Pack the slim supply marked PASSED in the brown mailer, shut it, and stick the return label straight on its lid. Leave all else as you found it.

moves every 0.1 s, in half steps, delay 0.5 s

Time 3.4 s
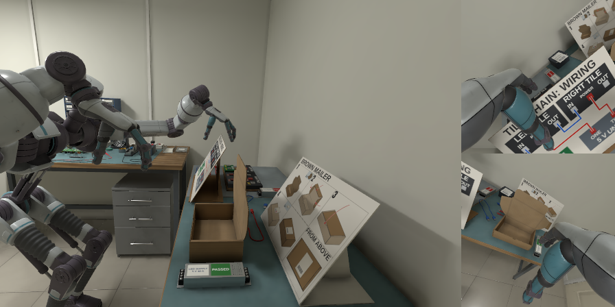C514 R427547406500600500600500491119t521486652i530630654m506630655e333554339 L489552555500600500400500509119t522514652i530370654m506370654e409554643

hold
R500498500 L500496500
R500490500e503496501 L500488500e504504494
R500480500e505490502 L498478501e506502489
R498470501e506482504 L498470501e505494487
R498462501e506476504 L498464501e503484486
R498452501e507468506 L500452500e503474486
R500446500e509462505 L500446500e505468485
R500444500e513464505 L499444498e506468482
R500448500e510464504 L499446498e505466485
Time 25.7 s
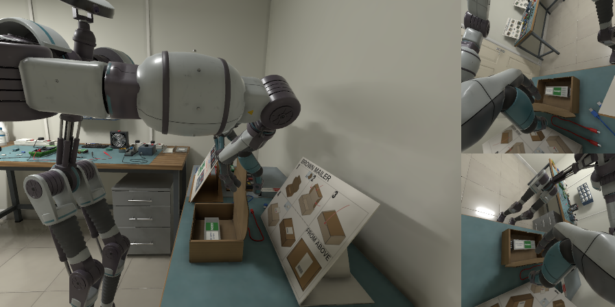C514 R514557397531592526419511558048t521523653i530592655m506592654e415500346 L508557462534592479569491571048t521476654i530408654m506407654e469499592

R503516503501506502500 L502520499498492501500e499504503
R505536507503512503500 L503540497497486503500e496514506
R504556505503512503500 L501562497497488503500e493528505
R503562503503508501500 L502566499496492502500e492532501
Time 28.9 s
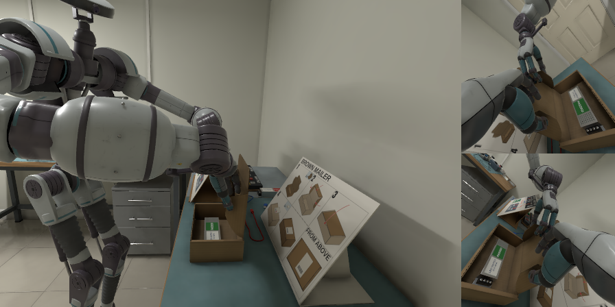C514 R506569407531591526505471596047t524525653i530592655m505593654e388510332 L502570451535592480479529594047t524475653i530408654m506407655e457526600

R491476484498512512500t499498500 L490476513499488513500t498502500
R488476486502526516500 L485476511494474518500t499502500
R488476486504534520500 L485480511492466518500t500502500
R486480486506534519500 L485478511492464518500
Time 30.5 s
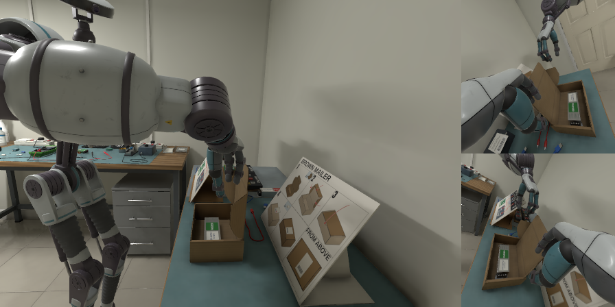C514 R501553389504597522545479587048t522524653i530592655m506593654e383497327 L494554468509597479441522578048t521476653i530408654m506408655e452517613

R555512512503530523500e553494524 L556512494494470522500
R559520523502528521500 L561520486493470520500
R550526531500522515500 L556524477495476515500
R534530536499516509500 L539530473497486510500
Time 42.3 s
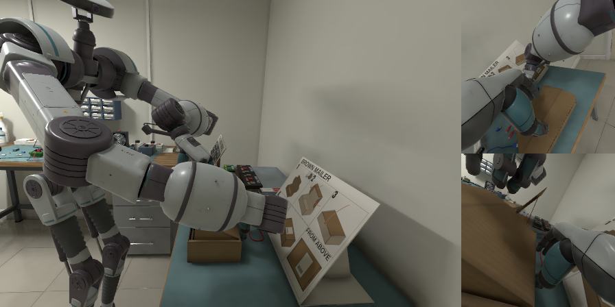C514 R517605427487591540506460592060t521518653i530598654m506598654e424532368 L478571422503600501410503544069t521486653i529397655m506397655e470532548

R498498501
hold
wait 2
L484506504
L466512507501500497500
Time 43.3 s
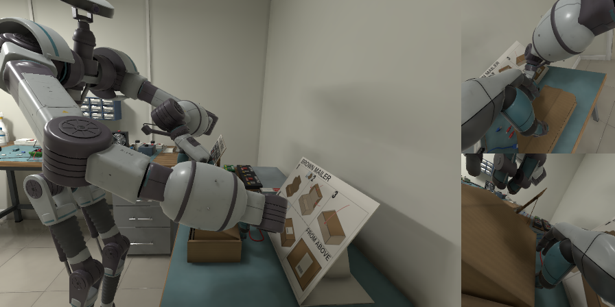C514 R517605427487591540506460592060t521518653i530598654m506598654e424532368 L477571423504600500410504544069t521486653i529397655m506397655e470532548

Rt501500500 L440544512503500490500e483530490
L455558506503500486500e482532488
L466570501502500484500e482532488
L472570501502500484500i501501500e481532486
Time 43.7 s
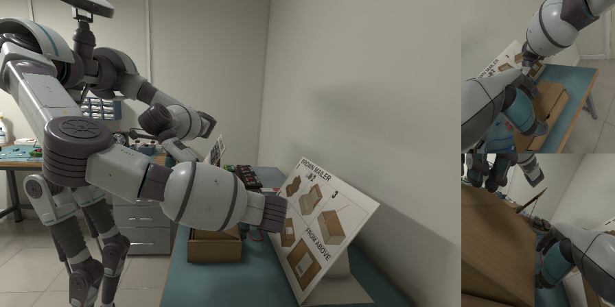C514 R517605427487591540506460592060t521518653i530598654m506598654e424532368 L464576425507600500410507544069t521486653i529397655m506397655e468537548

L478562498500500485500e483528485
L480558499501500487500i501502500e484526487
L484554498501500487500e486524486
L488548498501500487500e487520488
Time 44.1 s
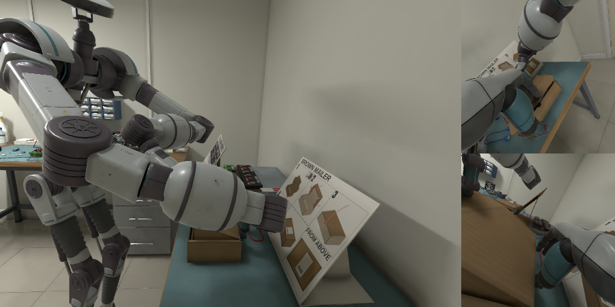C514 R517605427487591540506460592060t521518653i530598654m506598654e424532368 L455585427515599501411513544069t521486653i529397655m506397655e465541547

L487544499502500488500e487518488
L489542500501500491500i499501500e487518490
L489540500501500491500e488516492
L491540499501500493500
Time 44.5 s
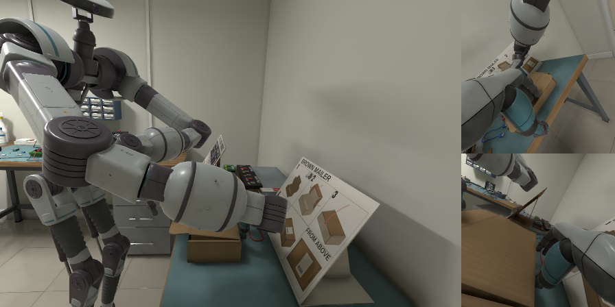C514 R517605427487591540506460592060t521518653i530598654m506598654e424532368 L451598427527596502413523544069t521487653i530397655m506397655e461549543

L496540500502500495500i500499500m500501500
L498540501501500497500
R500502500 L501534502
L503524503500500500500m500497501
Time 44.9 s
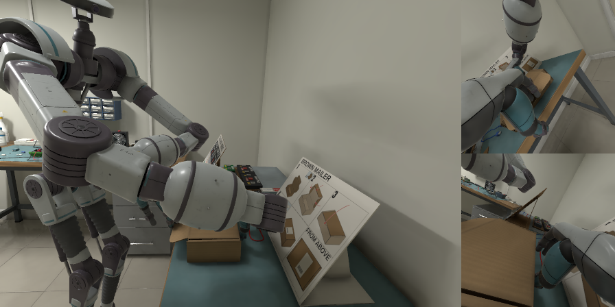C514 R517605427487591540506460592060t522518653i530598654m506598654e424532368 L448607427534594502415530544068t521487653i530398655m505397655e458552541

L505514502500500500500
Lm500495501
hold
Lm500494501
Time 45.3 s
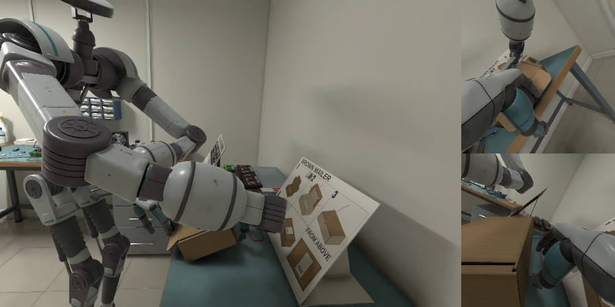C514 R517605427487591540506460592060t522518653i530598654m506598654e424532368 L447613426538593503417533545067t521487653i530398655m506401654e455556540

Lm500493501
R504500500 L504500500
R511496500 L504496500m499494501e506492500
R521490498500502500500 L506490500e509490501
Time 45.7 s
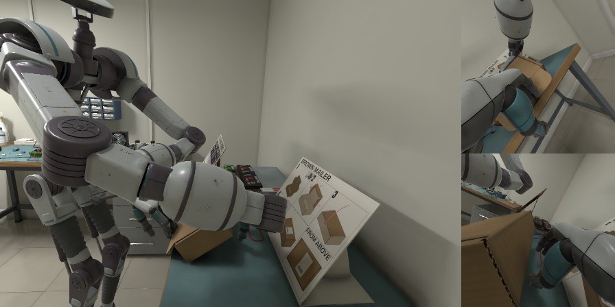C514 R517605427487591540506460592060t522518653i530598654m506598654e424532368 L447615426538592502417533545067t521487653i530398655m506401654e455556540

R531482496 L509482501e510488503
R530478494 L509478501m500496501e509490505
R522470491 L512476502e510488504
R514468486 L513476501m500498501e510488504
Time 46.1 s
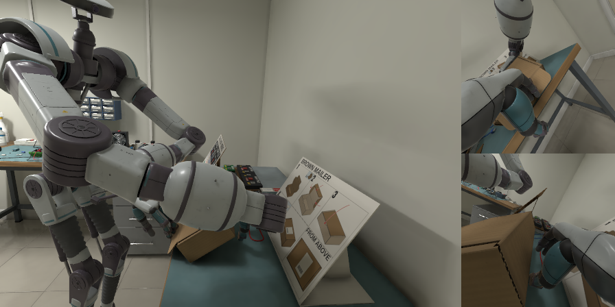C514 R518604427487591540506460592060t522518653i530598654m506598654e424532368 L447615427538592502417533545069t521487653i530398655m506397654e455556540

R509468485500502500500 L515476500e510486504
R506474489 L513474499m501500501e510486504
R503486492 L513472501m501501501e510484504
R501496497 L512466502m501502500e512484504
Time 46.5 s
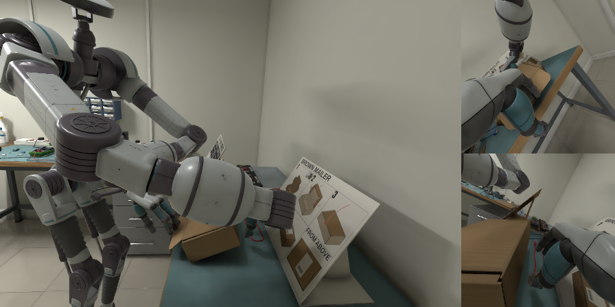C514 R523600426487591540507460591060t522518653i530598654m506598654e428531371 L448611427538592502417533545069t521487653i530398655m505396655e456554540

L512454502m500502500e513480501
L511440500m500502499e515476500
L515428500501500502500e520468501
L522420500500500504500e523462504
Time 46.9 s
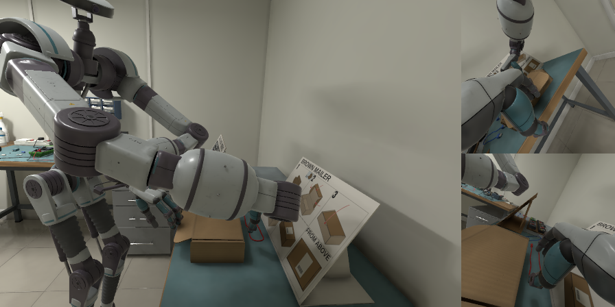C514 R524595423487591540508460591060t522518653i530598654m506598654e428527370 L450605427538592502417533545070t521487653i530398655m506395655e459551540

L524416501500500506500e525462507
L525422503500500506500e522464506
L520440502500500506500e516472507
L513462501e510482503
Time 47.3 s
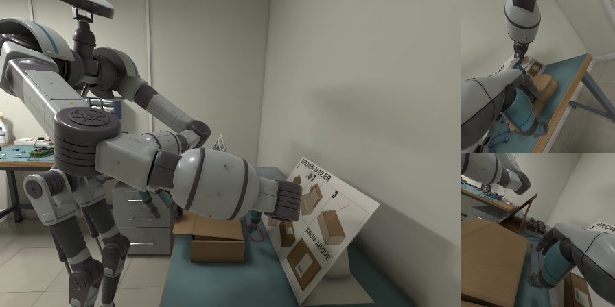C514 R525594423487591541507460591060t522518653i530598654m506598654e428527370 L453594427538593502417533545069t521487653i530398655m506397655e462546541

L506482500
hold
hold
hold
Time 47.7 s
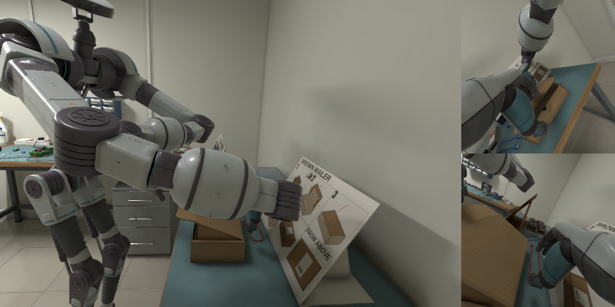C514 R525594423487591540508460591060t522518653i530598654m506598654e428527369 L457579427533594502415529545069t521487653i530398655m506397655e467539543

hold
R495492478498504501500 L504498520496500502500
R492484454499510503500 L508494546493500505500
R488472418497518503500 L512490577490502506500e498488607
R481470402498522505500 L513488596487504510500e493480635
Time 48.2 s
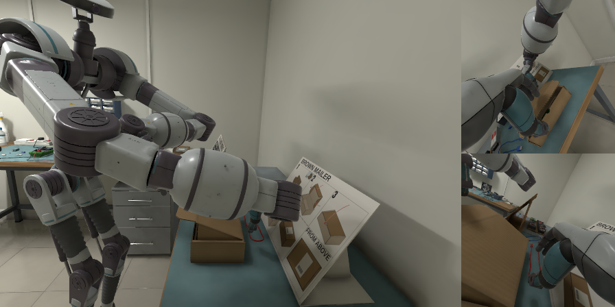C514 R524594423487591540507460591060t522518653i530598654m506598654e428527369 L458576427533594502415528545069t521487653i530398655m506397655e467538543

R468474390496524506500e434474423 L518490607487504510500e481476655
R454486393498524505500e422480422 L521498608485502511500e468478660
R440496397498524505500e409484421 L521514604485502511500e455478659
R429506401498524505500e402488425 L523532599487502510500e442480654
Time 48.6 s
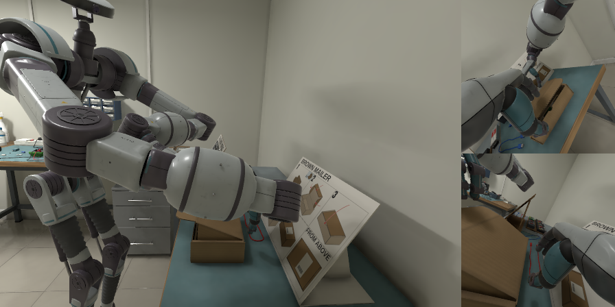C514 R524592417488591540512461591060t522518653i530598654m506599654e426526366 L459576433531595500415528544069t521487653i530398655m506397655e467538548

R423516413498524505500e397488432 L525550587487504510500e435484637
R420526427498524505500e395490439 L525564572485504511500e434488618
R411544452498524505500e394494446 L521582552485504511500e439502588
R407554473498524505500e391494452 L522594532484502509500e448514558
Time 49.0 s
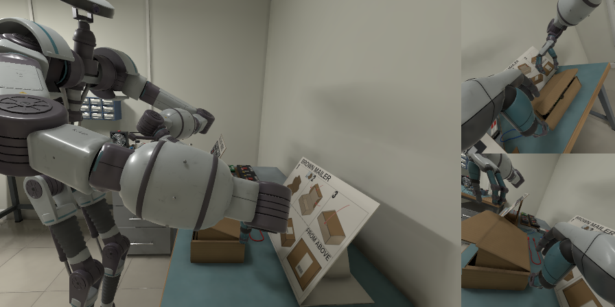C514 R515588393492591540531464588060t522518653i530598654m506599654e409521348 L463575456524596488414527543069t521487653i530398655m506397655e461533586

R404564494498524505500e397494460 L520602511484502509500e460526529
R411566509498522505500 L516600496487502510500
R437552521499516503500 L513574484490502506500
R466530527498510501500 L510546477493502503500
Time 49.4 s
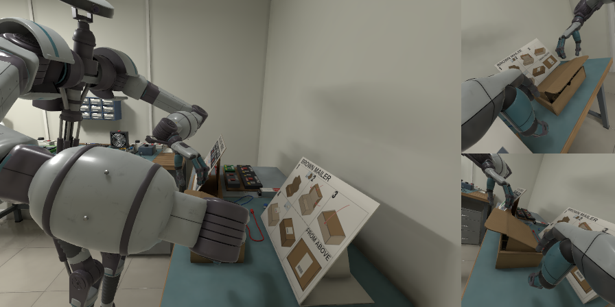C514 R499593378495592539547468582060t522518653i530598654m506599654e387519335 L468587471517596478413525543069t521487653i530398655m506397655e448531609

R488516529 L505522474
R495510526 L502512478
R501504517 L499504483
R502500510 L502500488
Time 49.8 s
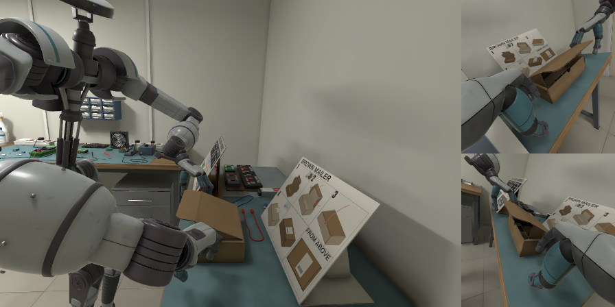C514 R482606379498593537560471575060t522518653i530598654m506598654e370518328 L470606471511595470413523542069t521487653i530398655m506397655e442537612

R503492507 L503492492
R507484506i501504500 L508484494i503497500e514484497
R513472505i501506501 L513470495i503495500
R518464506i501507501 L516462496
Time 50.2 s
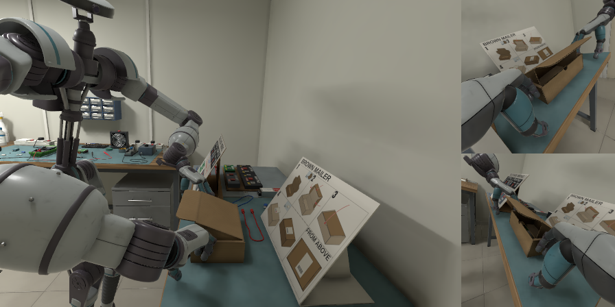C514 R480608384499593537561472574059t522518653i529596654m506599654e368519328 L471609467510594468412524542067t521487653i528400655m506397655e443540609

R522460506i502508501 L518460497i503493500
R525458507i502508500e520486501 L523458497
R529460508i502509500e522486502 L527458498i503493500
R529464508e523490504 L529460497i503493500
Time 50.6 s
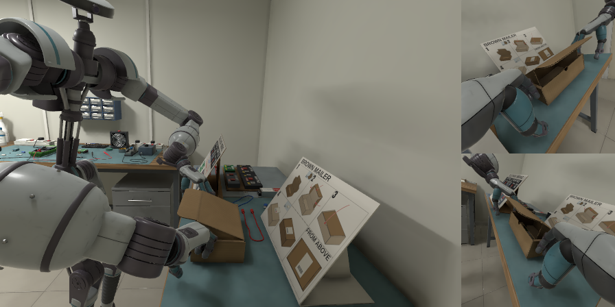C514 R481605384499593537562472573058t522518653i529594654m506599654e368518328 L473606466511594468412524541067t521487653i529402654m506397655e444538609

R529470508i502510500e523494504 L528466495i503492500
R526472506 L526468494
R525476507i503510500 L524474495i504492500
R523478510i503510500 L522476495
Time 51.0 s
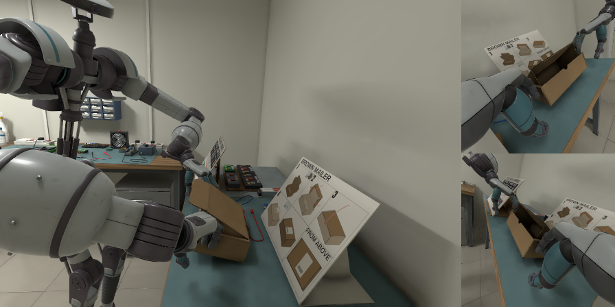C514 R486597384499593537562472573059t522518653i529595655m506599654e371515328 L477599467510594468412524541067t521487653i529400654m506397655e446533610

R519482509i503510500 L517480495i504492500e514478497
R515486509i502511500 L513484495
hold
R501498508 L500496494i504491500
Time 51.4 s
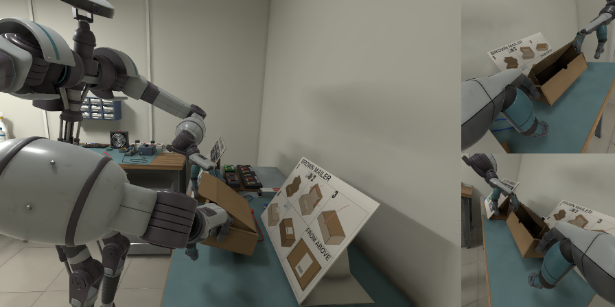C514 R492592384499593537562472573059t522518653i529596655m506599654e375514328 L483593467510594468412524541068t521487653i529399654m506397655e448529610

R490506508i503511500 L488504492
R481512508 L479510491
R471522508i503512500 L468520491
R464528508 L464526491i504491500
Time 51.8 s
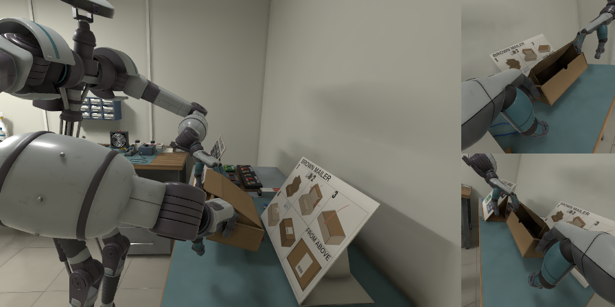C514 R495589384499593537562471573059t522518653i530597655m506599654e377514329 L486591468510594468412524541068t521487653i530399654m506397655e450526610

R462536507 L459534491
R462540507 L461538490
R466542507e487508499 L465540488e492526490
R471542508i502512500e492508501 L470540491e494522490
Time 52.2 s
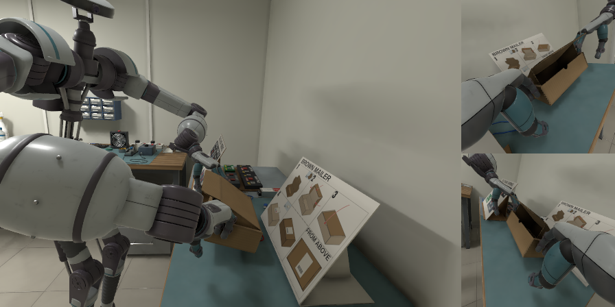C514 R492592384499593537562472573060t522518653i530597655m506599654e374514328 L483593467510594468412524541068t521487653i530399654m506397655e449529610

R478538509 L477534490
R485532511i502513500 L481530491i504491500
R489526511 L485524491
R491522510i503513500 L489520494
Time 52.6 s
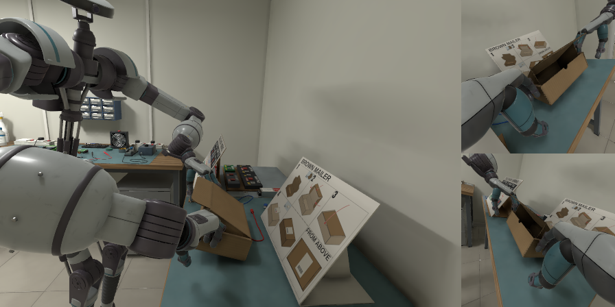C514 R484600383499593537562472573060t522518653i530597655m506599654e369516328 L476601467510594468412523541068t521487653i530398655m506397655e445535610

R493514505 L493512499
R497506497 L493504505
R501500487 L498496516
R512488476500494500500i503508500 L497482525503504501500i502498500
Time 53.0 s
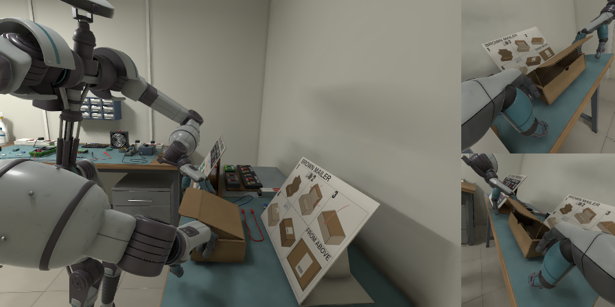C514 R481606383499593537562471573060t522518653i529597655m506599654e368518328 L472608467511594468412524541068t521487653i530398655m506397655e443539609

R538462471499486498500i501504500 L495454526507502497500i500501500e508464520
R567440475497478497500i499494500e570490517 L490430517510500494500i497506500e519460509
R591430489495474498500i498490500e596490528 L486412503512498493500i497507500e528462495
R599432505495474498500i498491500e608492538 L484408493513498495500e535468481
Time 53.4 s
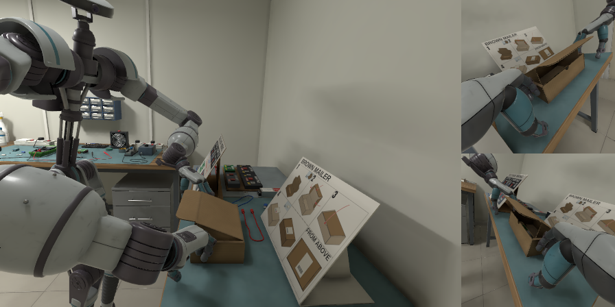C514 R480608382499593537562471573063t522518653i530603655m506599654e368519328 L471609468511594468412524541072t521487653i532392655m506397655e442540610

R596444528497472497500e614498546 L483412479513498495500e544478460
R591454547496472495500i499498500e613498555 L481418465515498494500e553488439
R585470571494472496500e612502562 L479430444515498494500e560500410
R580480588494472496500e608502568 L479442427514498492500e566508387
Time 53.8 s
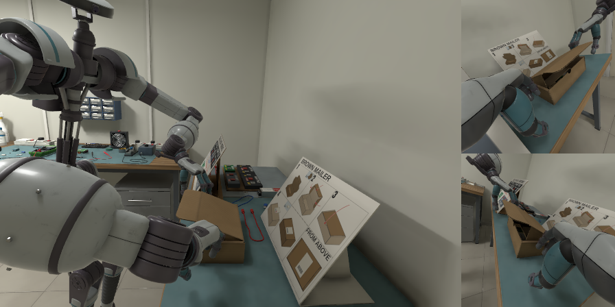C514 R491597377496593536551471581063t522518653i531603655m506598654e379518331 L469596472514595473413525543070t521487653i531395655m506397655e444533613

R569494599494472496500e601504573 L478460416514498492500e563516368
R561496602496472495500e593502574 L482472410514498492500e555516361
R546506607496472495500e580504573 L487488406514498492500e543516357
R527522612496472495500e566512570 L488508403514498492500e532520357
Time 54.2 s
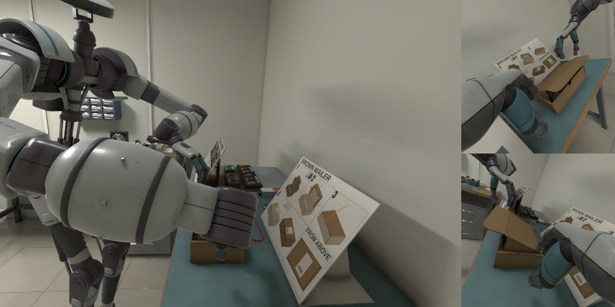C514 R507589383493594533536471589061t522518653i530599655m506598654e396518338 L466581468518596481413525543069t521487653i530397655m506397655e451530607

R515532615496472495500e556516568 L490518402514496492500e521520362
R511528612496474495500e551514566 L491518404512498493500e513516369
R508526594496478495500e541512559 L491516421510498494500e504510394
R505520569498484496500e529510544 L494512444507498495500e502508426
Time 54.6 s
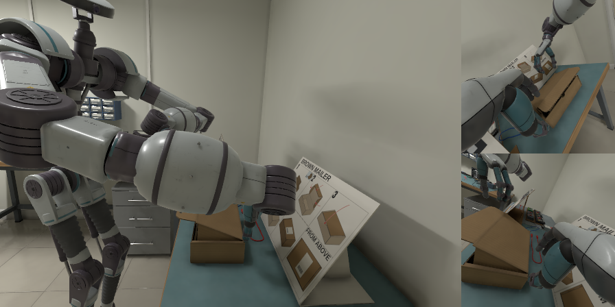C514 R522588406489595528515473595060t522518653i530599655m506599654e421519357 L463574449524597491414525544069t521487653i530397655m506397655e465533576

R503506538499492498500 L497504471503500497500
L498502490
hold
hold
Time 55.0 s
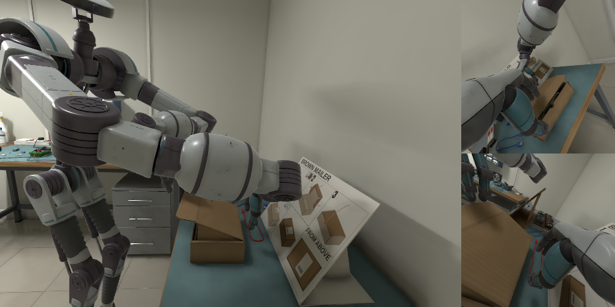C514 R524594428487596523496476597060t522518653i530599655m506599654e431522370 L461578431528596500414525545069t521487653i530397655m506397655e468537550

hold
R500502500
hold
R500502500 L501500502
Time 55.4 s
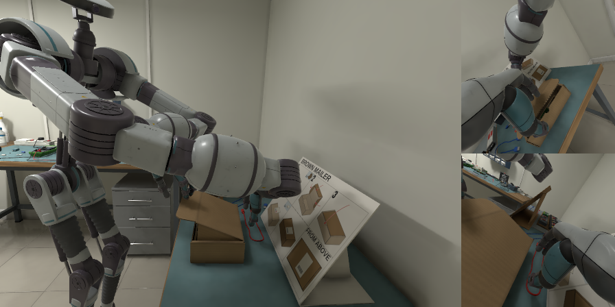C514 R524595433487597523493476597060t522518653i530599655m506599654e433523373 L461579427529596502415525545069t521487653i530397655m506397655e468537545

hold
hold
hold
R499494477500504500500 L502496516498498501500
R497488451501510502500 L503492538496496502500
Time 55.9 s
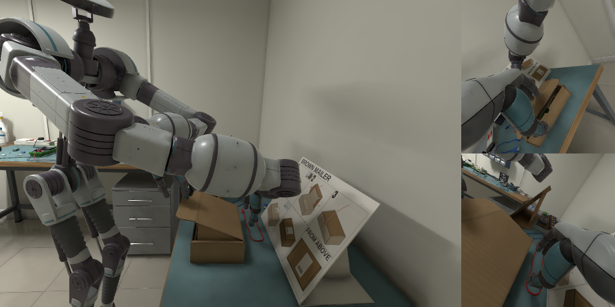C514 R524595432487597523493476597060t522518653i530599655m506599654e433523373 L461579427529596502415525545069t521487653i530397655m506397655e468537545

R494478418503520503500 L502488564493496505500e497496571
R489474401504524505500 L501486577492494506500e493494589
R487472384504526505500 L505486586492492506500e489492600
R482474387504528505500 L506490588492492506500e483492602
R468486390503528503500 L508502588490494508500e477494607
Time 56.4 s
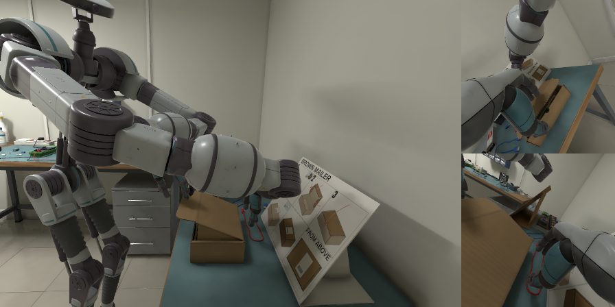C514 R524595430487597523494476597060t522518653i530599655m506599654e431522371 L461578429529596501414525544069t521487653i530397655m506397655e467537549

R451496397503526503500 L511512584490494508500e471496607
R436502403504526505500e409492425 L513526579492492506500e463498604
R429504406504526505500e401488428 L515536574492492506500e459498599
R423516417504526505500e397492434 L514552561492494506500e455504585
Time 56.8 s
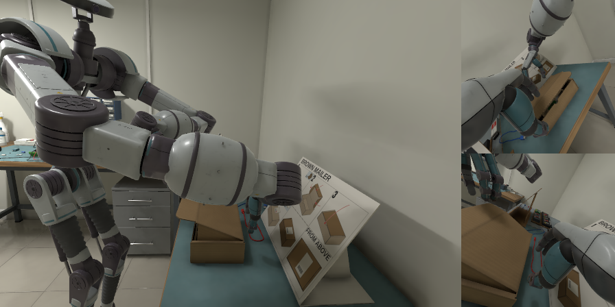C514 R522589409489596527511474596060t522518653i530599655m506599654e421520358 L462575445526597496412525539069t521487653i530397655m506397655e465535568

R416530433504526505500 L513564547490494506500e456512568
R411544457504526505500 L512574530490492506500e462522544
R405554474503526503500 L512582514492492506500e468528526
R403568495504526505500 L509588501492494506500e471536510
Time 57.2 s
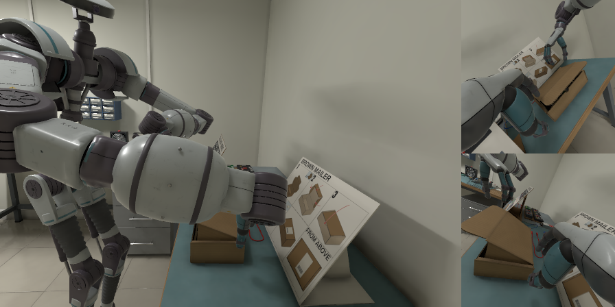C514 R512588389492595531530472591060t522518653i530599655m506599654e403518343 L464579461522597491409523533069t521487653i530397655m506397655e458535589

R409564505503524503500 L507582491491494504500e475536497
R432554519503518503500 L504564483493494503500e484532487
R458536528503512501500 L504546479494496502500e492526481
R481522532 L504526477
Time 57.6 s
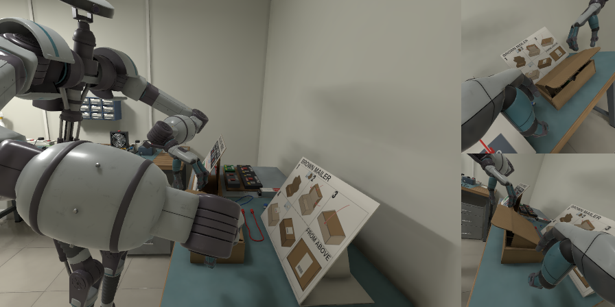C514 R495595377495594535547472584060t522518653i530598655m506599654e381518332 L466592470517597485406521527069t521487653i530398655m506397655e450539600

R494512526 L504514477
R501504517 L501502480
R500502511 L502500488
R501498508500500504500 L503494490500500504500
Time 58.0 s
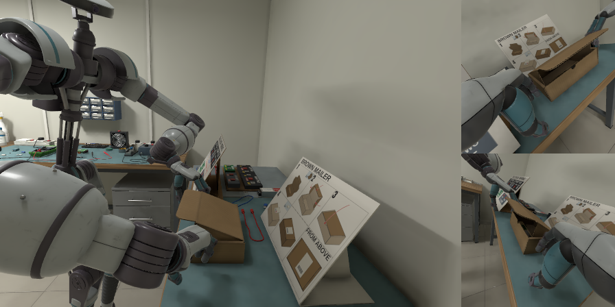C514 R479607379498593537560471575060t522518653i530598655m506599654e367518328 L467607467515597481405519523069t521487653i530398655m506397655e447545598

R505492507500500511500 L506486493500502511500
R510480504498500516500i502505500 L510474494501502517500i502497500
R513470505498498520500 L514464497499502520500i503496500e524462505
R516464507497498525500i502507500 L516458496499502524500
